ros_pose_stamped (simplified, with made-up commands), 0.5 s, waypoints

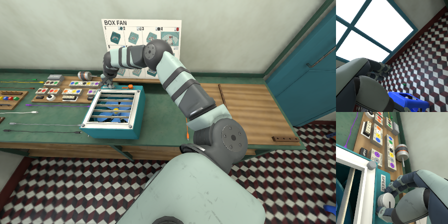R 701 -192 136, 1 1 -100, 99 12 1, 25, tips 13 21 104, 20 58 105, 6 60 105, -8 34 48. L 141 590 168, 0 0 -100, -63 -78 0, 81, tips 13 10 103, 18 -89 104, 3 -89 105, -11 -90 102. Base. Head -48 57. Camera 101 -50 639, 36 -40 -84, -74 -68 0
right_pose: {position: {x: 0.7007, y: -0.1924, z: 0.1356}, orientation: {x: 0.664, y: 0.747, z: 0.005, w: 0.001}}
right_gripper: {position: 0.0252}
right_thumb: {thumb_x: 0.0132, thumb_y: 0.0213, thumb_z: 0.1045}
right_index: {index_x: 0.0197, index_y: 0.0583, index_z: 0.1052}
right_middle: {middle_x: 0.0059, middle_y: 0.0598, middle_z: 0.1051}
right_ring: {ring_x: -0.0082, ring_y: 0.0343, ring_z: 0.0482}
left_pose: {position: {x: 0.1411, y: 0.5898, z: 0.1683}, orientation: {x: 0.943, y: -0.333, z: 0.001, w: 0.001}}
left_gripper: {position: 0.0806}
left_thumb: {thumb_x: 0.0126, thumb_y: 0.0103, thumb_z: 0.1033}
left_index: {index_x: 0.0177, index_y: -0.0890, index_z: 0.1043}
left_middle: {middle_x: 0.0034, middle_y: -0.0895, middle_z: 0.1053}
left_ring: {ring_x: -0.0106, ring_y: -0.0901, ring_z: 0.1021}
base: {forward: 0.0000, left: 0.0000, turn_left: 0.000}
head: {pan: -0.829, tilt: 0.998}

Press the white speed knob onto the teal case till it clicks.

right_pose: {position: {x: 0.6726, y: -0.1614, z: 0.1632}, orientation: {x: 0.661, y: 0.750, z: 0.013, w: 0.006}}
right_gripper: {position: 0.0364}
right_thumb: {thumb_x: 0.0132, thumb_y: 0.0153, thumb_z: 0.1045}
right_index: {index_x: 0.0197, index_y: 0.0643, index_z: 0.1052}
right_middle: {middle_x: 0.0049, middle_y: 0.0639, middle_z: 0.1049}
right_ring: {ring_x: -0.0082, ring_y: 0.0342, ring_z: 0.0549}
left_pose: {position: {x: 0.1408, y: 0.5898, z: 0.1683}, orientation: {x: 0.943, y: -0.333, z: 0.000, w: 0.001}}
base: {forward: -0.0001, left: 0.0000, turn_left: 0.000}
